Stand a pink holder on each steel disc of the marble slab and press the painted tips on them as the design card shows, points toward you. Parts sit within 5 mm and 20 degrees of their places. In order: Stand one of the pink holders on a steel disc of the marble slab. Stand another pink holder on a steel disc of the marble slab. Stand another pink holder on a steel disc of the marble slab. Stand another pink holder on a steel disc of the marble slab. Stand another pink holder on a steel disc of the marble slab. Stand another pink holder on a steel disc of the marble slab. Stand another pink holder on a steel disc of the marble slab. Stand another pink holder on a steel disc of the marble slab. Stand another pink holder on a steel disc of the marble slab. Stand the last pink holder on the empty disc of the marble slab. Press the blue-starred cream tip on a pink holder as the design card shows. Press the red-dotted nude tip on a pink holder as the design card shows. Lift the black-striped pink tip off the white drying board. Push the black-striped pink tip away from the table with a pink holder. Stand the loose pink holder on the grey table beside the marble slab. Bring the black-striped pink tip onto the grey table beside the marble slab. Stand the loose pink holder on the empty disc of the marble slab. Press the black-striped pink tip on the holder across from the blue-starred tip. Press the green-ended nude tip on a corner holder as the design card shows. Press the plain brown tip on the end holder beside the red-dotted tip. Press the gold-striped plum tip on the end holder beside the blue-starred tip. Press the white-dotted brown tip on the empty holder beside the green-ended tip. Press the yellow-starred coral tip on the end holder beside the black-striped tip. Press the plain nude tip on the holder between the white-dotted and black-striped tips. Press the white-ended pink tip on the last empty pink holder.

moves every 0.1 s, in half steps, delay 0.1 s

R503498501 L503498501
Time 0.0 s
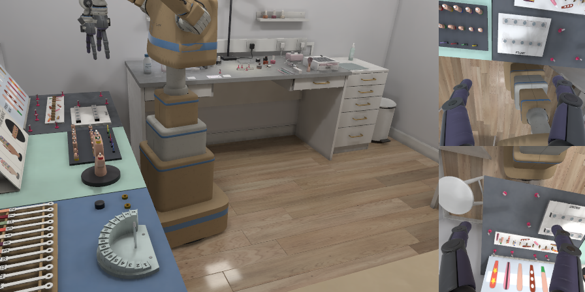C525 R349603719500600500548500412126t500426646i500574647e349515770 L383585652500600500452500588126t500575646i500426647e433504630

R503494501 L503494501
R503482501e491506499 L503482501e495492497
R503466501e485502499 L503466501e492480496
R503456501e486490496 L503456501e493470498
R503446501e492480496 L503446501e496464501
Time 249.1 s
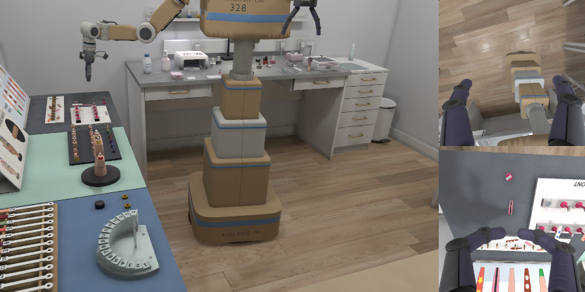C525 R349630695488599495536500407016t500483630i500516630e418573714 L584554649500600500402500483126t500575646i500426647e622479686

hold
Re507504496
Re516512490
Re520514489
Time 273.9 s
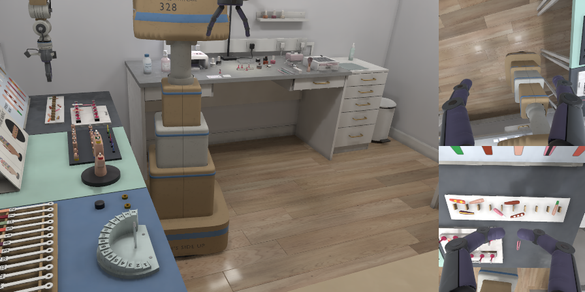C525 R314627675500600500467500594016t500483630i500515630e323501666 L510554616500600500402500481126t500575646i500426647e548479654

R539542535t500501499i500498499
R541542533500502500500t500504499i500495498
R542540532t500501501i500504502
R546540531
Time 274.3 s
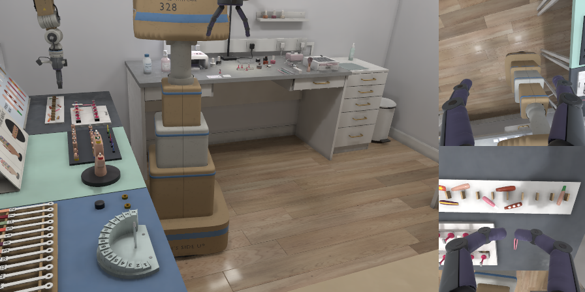C525 R323637682500600500467500595009t500485629i500511629e320511669 L510554616500600500402500481126t500575646i500426647e548479654

R548540530
R548540528
R548538528
R549538526
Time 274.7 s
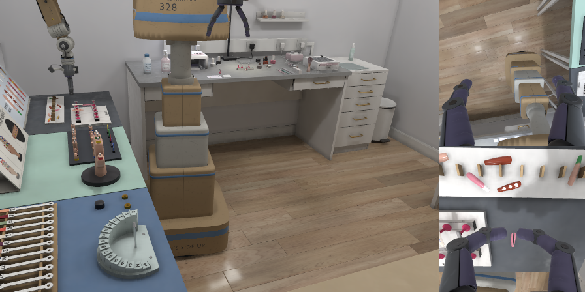C525 R333646688500600500467500595013t500485630i500515631e319522673 L510554616500600500402500481126t500575646i500426647e548479654

R548536524
R545532521
R537526517
R530522515
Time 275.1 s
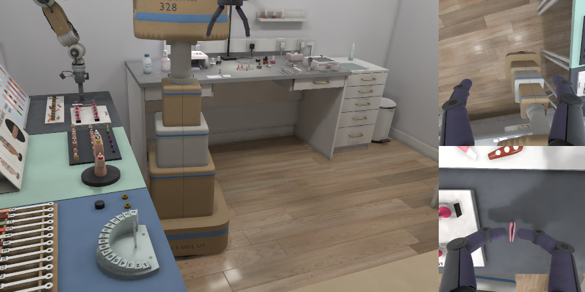C525 R342654692500600500467500595013t500485630i500515631e320533677 L510554616500600500402500481126t500575646i500426647e548479654

R525516513
R518508509
hold
hold
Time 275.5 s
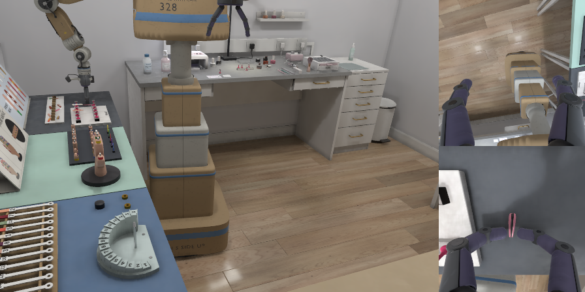C525 R346658694500600500467500595013t500485630i500515631e321538680 L510554616500600500402500481126t500575646i500426647e548479654

R501498502
hold
R503502501500502500500
R504510501
R504514501500502500500
R503510501
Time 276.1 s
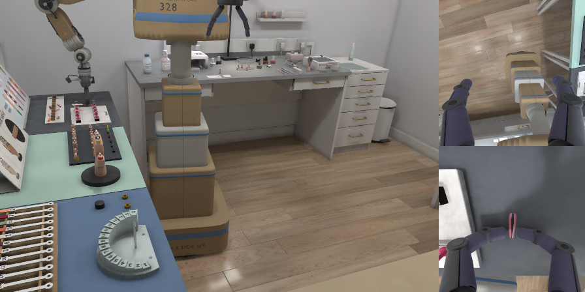C525 R347659694500600500468500595013t500485630i500515631e321540680 L510554616500600500402500481126t500575646i500426647e548479654

R501504504t500505500i500495500
hold
hold
Rt500503500i500495500
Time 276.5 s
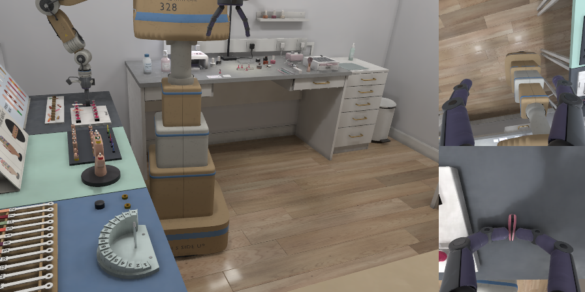C525 R347661694500600500469500595007t500488630i500512630e322541680 L510554616500600500402500481126t500575646i500426647e548479654

Rt500503501
Ri500498501
Rt500500499i500498499
Rt500500498i500496497
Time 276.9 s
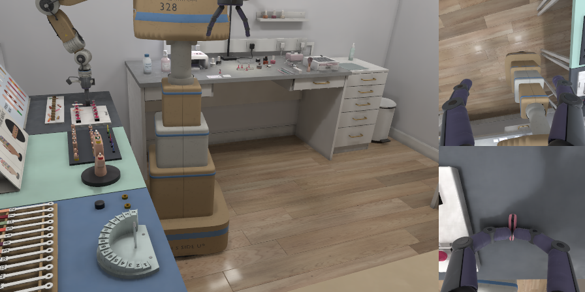C525 R347660694500600500469500595002t500491630i500510631e322541680 L510554616500600500402500481126t500575646i500426647e548479654

R501498502
R500492500t500502499i500495498
R505474496i500496499
R515448487
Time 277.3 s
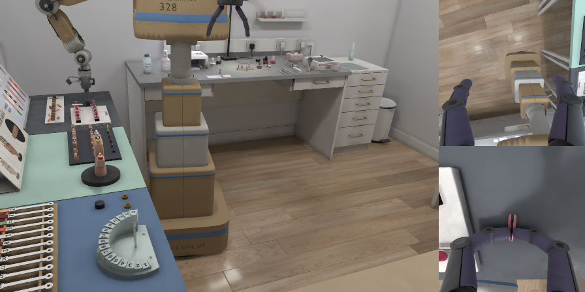C525 R347660694500600500469500595002t500490629i500509630e322541680 L510554616501600500402501481126t500575646i500426647e548479654

R530434464499498503500
R550436437499496503500
R563448418499494503500
R567464412499494503500
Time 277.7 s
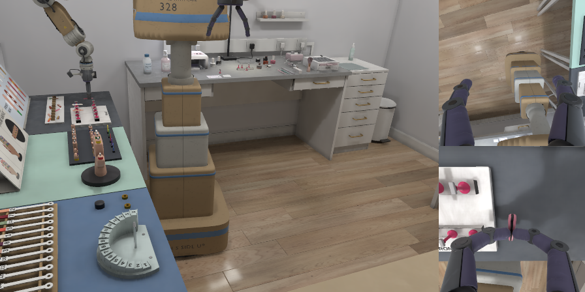C525 R353649686499600499468500595002t500490630i500508630e320532676 L510554616501600500402501481126t500575646i500426647e548479654

R555482426499494504500
R538500449
R522506471499498503500
R509504489
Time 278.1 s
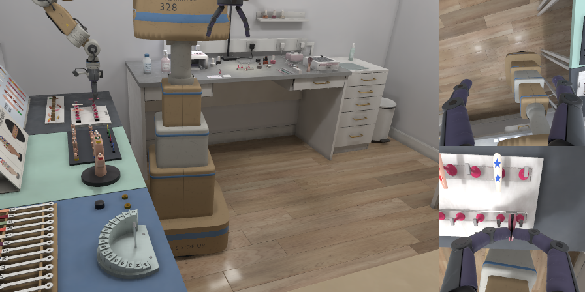C525 R364645670497600499464500593002t500490630i500508630e322536672 L510554616501600500402501481126t500575646i500426647e548479654

hold
hold
hold
R505500496497498497500
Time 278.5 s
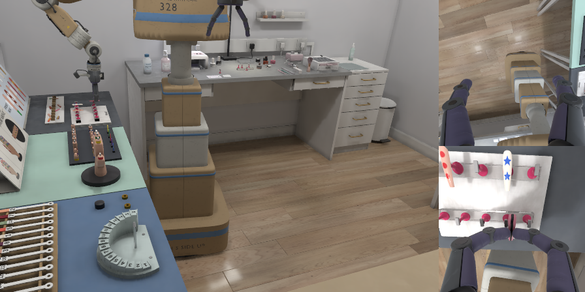C525 R365645669496600498464500593002t500490630i500508630e322538672 L510554616500600500402500481126t500575646i500426647e548479654

R509502489494498496500
R506504492
R504506499
R501506502498500501500
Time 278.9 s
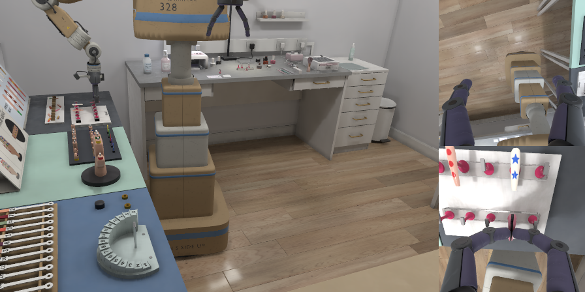C525 R366647666498600496463503593002t500490630i500508630e322538672 L510554616500600500402500481126t500575646i500426647e548479654

R501504502i500498499
Rt500501500i500499500
Rt500499500i500501500
R501498504t500496500i500503500
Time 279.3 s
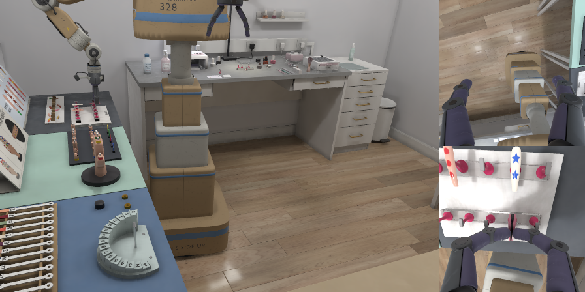C525 R366648666498600495463504593002t500490630i500509630e322539672 L510554616500600500402500481126t500575646i500426647e548479654

hold
Rt500498500i500503500
Ri500502500
R501490502
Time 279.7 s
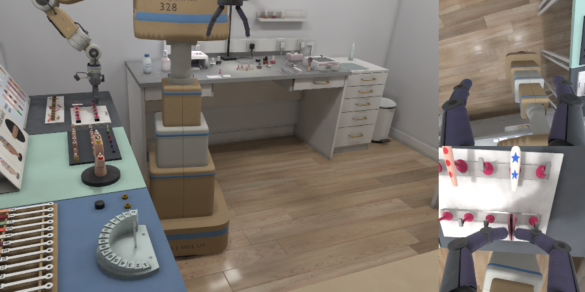C525 R366648667498600495463504593008t500486630i500511630e322539672 L510554616500600500402500481126t500575646i500426647e548479654

R501480502500506500500t500495500i500506500
R501480502500538500500t500484501i500518500
R500484500502570499500t500482500i500519500
R500490500501588497500
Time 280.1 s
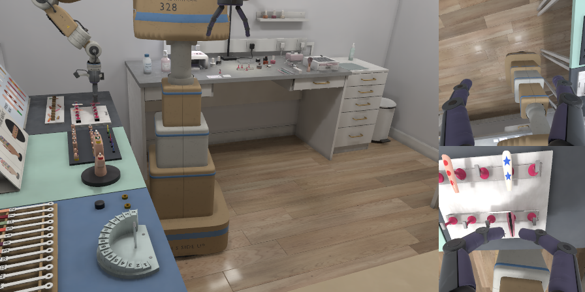C525 R366645667498600496481503598028t500477631i500521631e322537672 L510554616500600500402500481126t500575646i500426647e548479654

R498494501501590497500
R499498503501590497500t500498500
R500500500501590497500
R500500500501590497500
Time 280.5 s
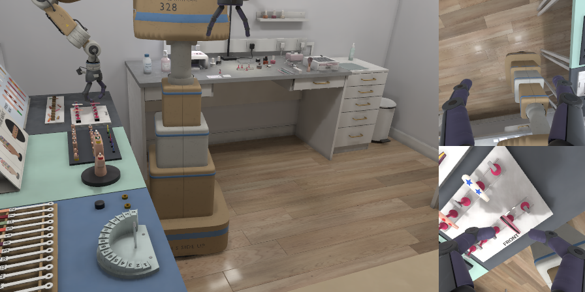C525 R365644666498600499545502589047t500468630i500532630e322537671 L510554616500600500402500481126t500575646i500426647e548479654

R500500500501590497500
R499500503501580497500
R499500503499568498500
R501500502499540498500
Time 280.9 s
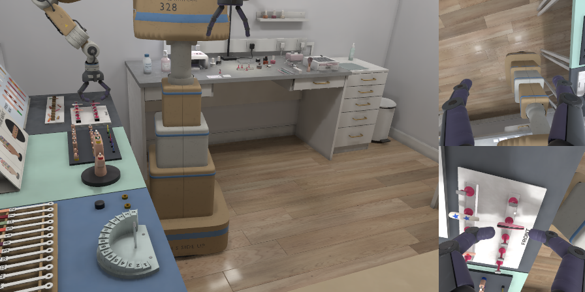C525 R365645666500600500588500547048t500467630i500532630e322537671 L510554616500600500402500481126t500575646i500426647e548479654

hold
hold
hold
R499498504494498515500
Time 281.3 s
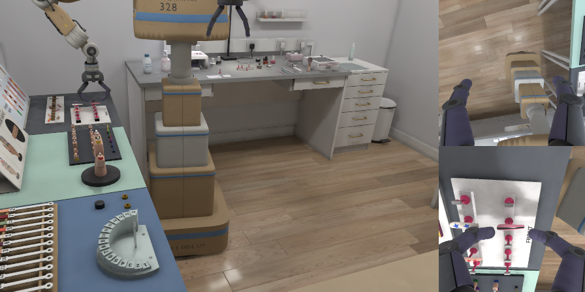C525 R365645666500600500593500537048t500467630i500532630e322536671 L510554616500600500402500481126t500575646i500426647e548479654

R499500504491496528500
R499508504488494534500
R500516500487494532500
R500522500490496520500
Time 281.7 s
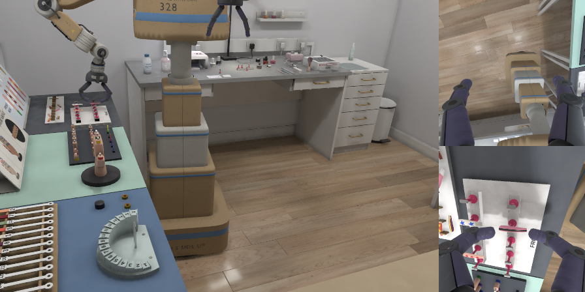C525 R364647666482598494590519539048t500468630i500532630e325545672 L510554616500600500402500481126t500575646i500426647e548479654

R501524502
R501516504
hold
R503496503
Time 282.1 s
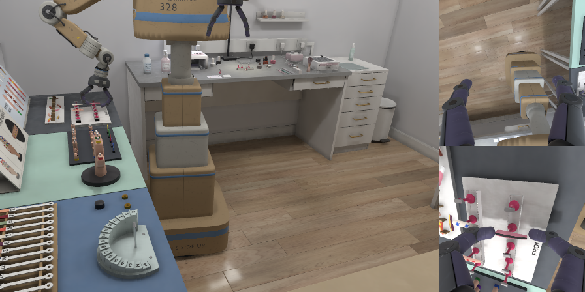C525 R364651666476597490588526539048t500468630i500532630e328553672 L510554616500600500402500481126t500575646i500426647e548479654

R503496503
hold
hold
hold
R499496503
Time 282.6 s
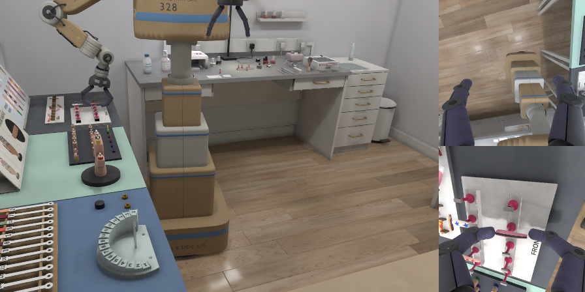C525 R364651666476597490588526539048t500468630i500532630e328553672 L510554616500600500402500481126t500575646i500426647e548479654

R499486503
R499476503502500499500
R499474503506502487500
R501476504511506475500
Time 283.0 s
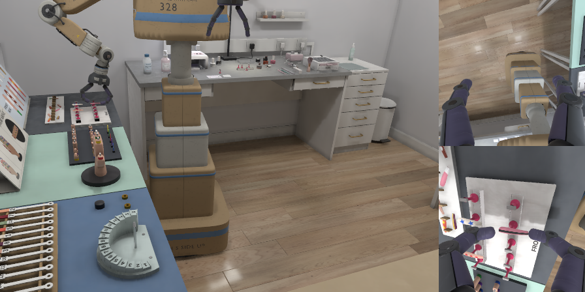C525 R364647666478597491589524539048t500468630i500532630e328552672 L510554616500600500402500481126t500575646i500426647e548479654

R501484504513506468500
R503492501510504467500
R501496497506502479500
hold
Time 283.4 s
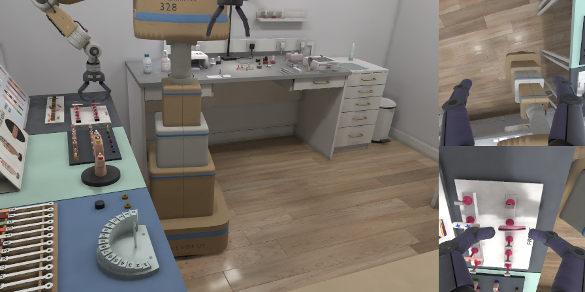C525 R365645666498600500593502537048t500468630i500532630e322539671 L510554616501600500402501481126t500575646i500426647e548479654

hold
R501496502499500498500
hold
hold
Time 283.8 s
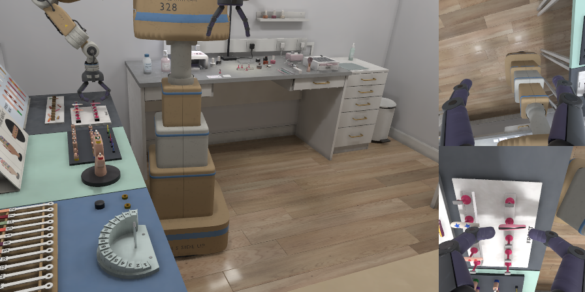C525 R365645666500600500593500537048t500468630i500532630e322536671 L510554616500600500402500481126t500575646i500426647e548479654

R511498507
R520498510
R527500512
R527504512
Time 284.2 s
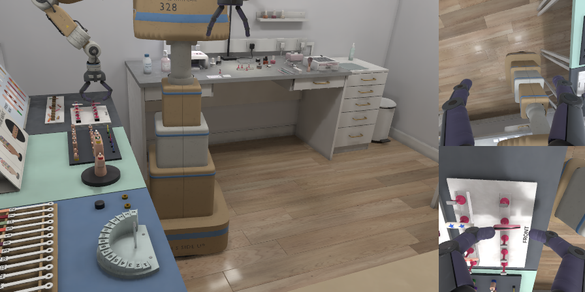C525 R367645667500600500593500537048t500468630i500532630e322538672 L510554616500600500402500481126t500575646i500426647e548479654

R518508509
R506508504
R501498502
R501488504
